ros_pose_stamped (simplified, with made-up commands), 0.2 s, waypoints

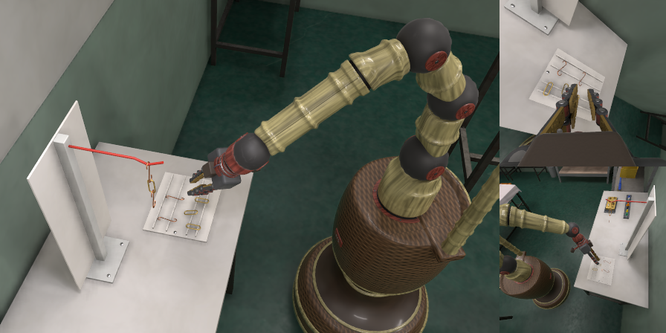R 655 -40 120, 41 -37 -83, 5 -90 43, 21. Base. Camera 737 744 1138, -18 -62 -76, -98 20 6
pose: {position: {x: 0.6550, y: -0.0403, z: 0.1198}, orientation: {x: 0.955, y: 0.071, z: 0.199, w: 0.210}}
gripper: {position: 0.0210}
base: {forward: 0.0000, left: 0.0000, turn_left: 0.000}

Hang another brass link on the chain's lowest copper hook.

pose: {position: {x: 0.6503, y: -0.0544, z: 0.1039}, orientation: {x: 0.966, y: -0.006, z: 0.201, w: 0.162}}
